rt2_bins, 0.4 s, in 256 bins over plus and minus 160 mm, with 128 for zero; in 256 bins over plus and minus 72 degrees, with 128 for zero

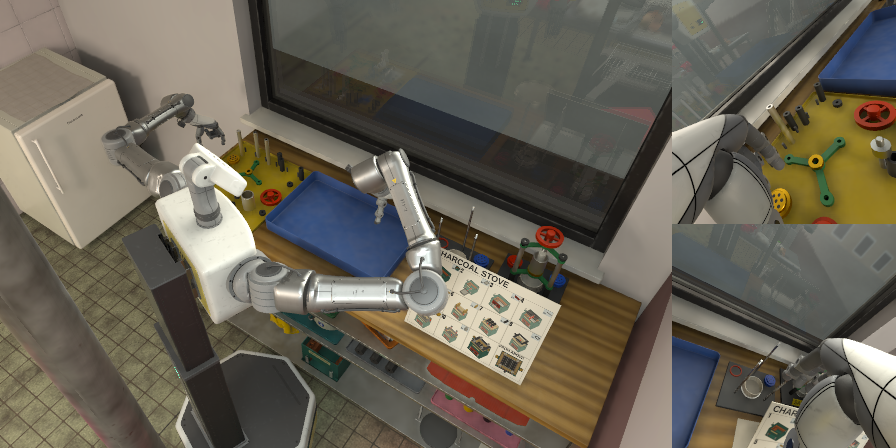R 533 -176 1255, 0 0 -100, 100 0 0, 104, tips 9 -10 133, 25 112 135, 7 113 135, -11 113 131. L 358 757 957, -3 -14 -99, -98 20 0, 47, tips 12 -7 134, 16 -95 136, 7 -47 80, -11 -44 71. Base. Camera -229 -995 2407, 38 56 -74, 82 -57 -1

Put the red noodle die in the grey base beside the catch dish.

0 128 128 128 128 128 128 0 128 128 128 128 128 128 128 128 128 128 128 128 127 130 59 127 128 129 140 128 128 128 128 128 128 128 128 128 128 128 128 128 128 128
